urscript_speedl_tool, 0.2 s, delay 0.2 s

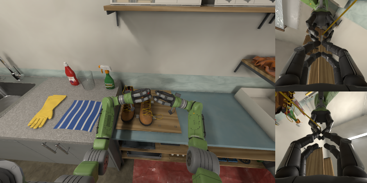R 117 439 451, -95 -26 16, -4 -41 -91, 14, tips 18 -15 147, 18 15 147, -18 15 146, -18 -15 147. L 67 427 459, 96 -26 8, 3 40 91, 1, tips 19 8 147, 18 -9 148, -18 -6 147, -18 6 147. Base. Camera 727, 0 67 74, 100 -1 0

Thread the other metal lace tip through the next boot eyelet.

speedl(in_tool([0.023, -0.004, 0.032, 0.00, 0.00, 0.00]), a=5) # right
rq_move(226) # right
set_thumb([0.000, 0.000, 0.000]) # right
set_index([0.000, 0.000, 0.000]) # right
set_middle([0.000, 0.000, 0.000]) # right
set_ring([0.000, 0.000, 0.000]) # right
speedl(in_tool([0.000, 0.000, 0.000, 0.00, 0.00, 0.00]), a=5) # left
rq_move(255) # left
set_thumb([0.000, 0.000, 0.000]) # left
set_index([0.000, 0.000, 0.000]) # left
set_middle([0.000, 0.000, 0.000]) # left
set_ring([0.000, 0.000, 0.000]) # left
set_base([0.000, 0.000, 0.00])
